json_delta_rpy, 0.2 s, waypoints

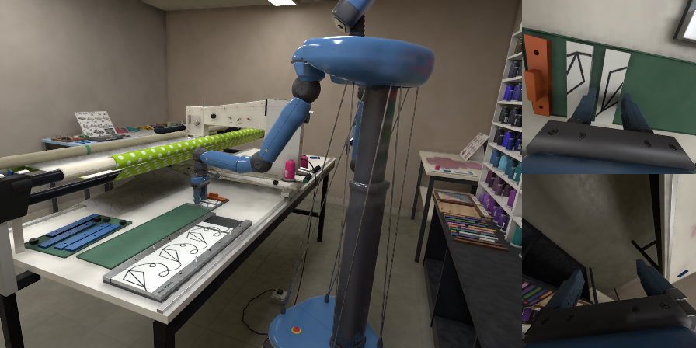R 335 -519 1064, 27 -32 -91, 96 20 21, 94. L 515 453 888, 0 0 -100, -48 88 0, 46. Base. Camera -846 1156 1422, 76 -60 -25, -61 -79 5

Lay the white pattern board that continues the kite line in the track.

{"right": {"position": {"x": -0.2, "y": 0.2, "z": 0.2}}, "left": {"position": {"x": -1.0, "y": 0.2, "z": -10.5}}, "base": {"forward": 0.0, "left": -0.2, "turn_left": 0.0}}
